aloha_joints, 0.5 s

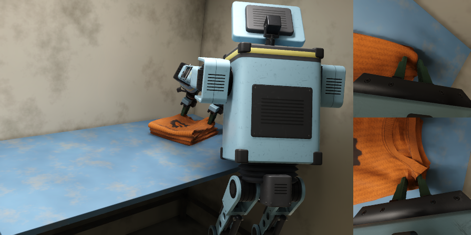R joints 97 -1 -97 66 -112 66 -158, 562 87 875, 29 15 -95, 76 -64 13, 27. L joints 105 12 -116 44 85 -58 90, 711 223 877, 34 19 -92, 75 -64 15, 27. Torso joints 466. Base. Camera -1379 599 1437, 95 -15 -27, -13 -99 8
[1.836, 0.216, -2.030, 0.760, 1.479, -1.017, 1.573, 0.24, 1.693, -0.022, -1.688, 1.158, -1.960, 1.148, -2.754, 0.24, 0.466, 0.000, 0.000, 0.000]

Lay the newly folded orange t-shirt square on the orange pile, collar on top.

[1.845, 0.256, -2.040, 0.855, 1.429, -0.869, 1.703, 0.32, 1.724, -0.031, -1.756, 1.174, -2.063, 1.169, -2.700, 0.31, 0.466, 0.000, 0.000, 0.000]
